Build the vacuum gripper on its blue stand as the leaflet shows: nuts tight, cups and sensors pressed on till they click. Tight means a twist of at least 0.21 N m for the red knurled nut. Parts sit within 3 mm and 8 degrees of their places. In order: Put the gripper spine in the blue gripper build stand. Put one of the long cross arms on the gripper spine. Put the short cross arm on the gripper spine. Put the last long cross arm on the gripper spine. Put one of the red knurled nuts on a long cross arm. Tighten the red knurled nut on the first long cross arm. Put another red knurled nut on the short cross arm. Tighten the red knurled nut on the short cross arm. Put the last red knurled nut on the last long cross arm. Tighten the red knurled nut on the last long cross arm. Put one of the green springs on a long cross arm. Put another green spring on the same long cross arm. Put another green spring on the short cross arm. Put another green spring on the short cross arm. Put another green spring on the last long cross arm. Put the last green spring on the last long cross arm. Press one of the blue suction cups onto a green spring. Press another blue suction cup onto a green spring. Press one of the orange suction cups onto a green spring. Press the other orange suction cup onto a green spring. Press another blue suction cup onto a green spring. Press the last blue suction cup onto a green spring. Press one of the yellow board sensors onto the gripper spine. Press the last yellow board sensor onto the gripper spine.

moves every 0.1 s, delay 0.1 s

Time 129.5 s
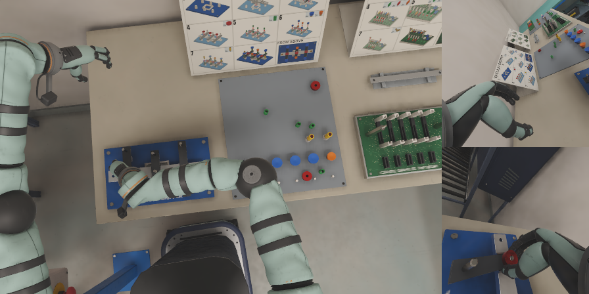C580 R429746272500600500431500572022t511521605i520556605m506555605e516682262 L425687328500600500421500438050t513492605i520429606m505429606e399662245

R501498499500523500500t507532486i498486495
R500498500500523500500t510532487i498484495m499486494
R501498500501523499500t512530488i497485495
R501498500501523499500t514529488i497487495
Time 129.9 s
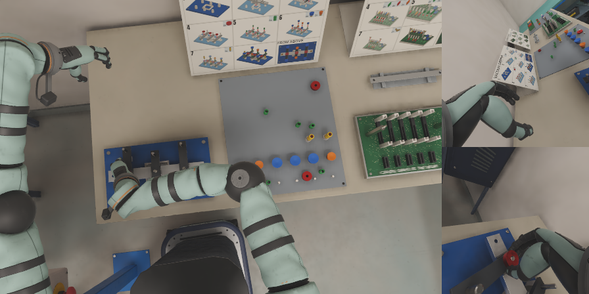C580 R429747272500600499455501589019t505523603i521554605m505556605e512683261 L425687328500600500421500438050t513492605i520429606m505429606e399661245

R502498500500523500500t516526490i497490496m500488495
R502497499500523500500t519523492i497491497m500489496
R501497499501523500500t520520494i497491497m501491497e479498490
R499497498500523500500t519518494m500495498
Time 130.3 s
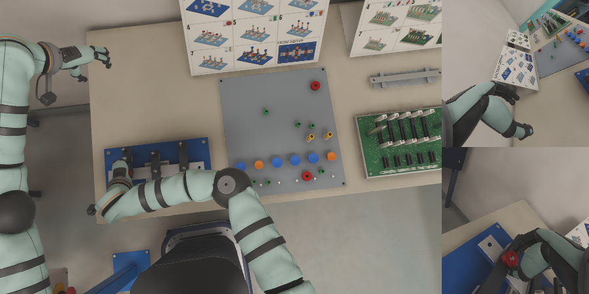C580 R430747273500600499493501600016t504525603i520555605m505552604e503683256 L426687328500600500421500438050t513492605i520429606m505429606e399661245

R497497498500522500500t510516496i499492498
R496498498500514499500t509514496i499493498m500497499
Rt510513497m500498499
Rt511511498i498494498
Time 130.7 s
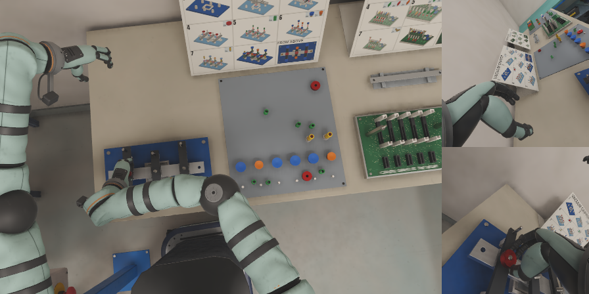C580 R430747273501600500518500598014t501527602i521554605m505552604e498683254 L426687328500600500421500438050t513492605i520429606m505429606e399661245

Rt512510498m500498499
R497497498
Rt511505500i499499500m500502501
R497496498t509494502i500507501m501510502
